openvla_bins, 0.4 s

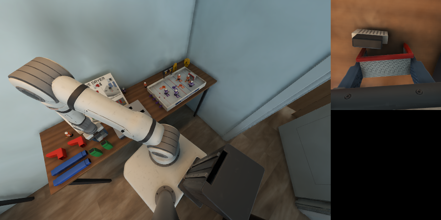R -458 190 795, 1 53 85, 67 -63 39, 67. Base. Head -49 58. Camera 1584, 0 -53 -85

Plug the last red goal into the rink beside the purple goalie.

128 113 104 128 128 128 133 128 128 128 128 128
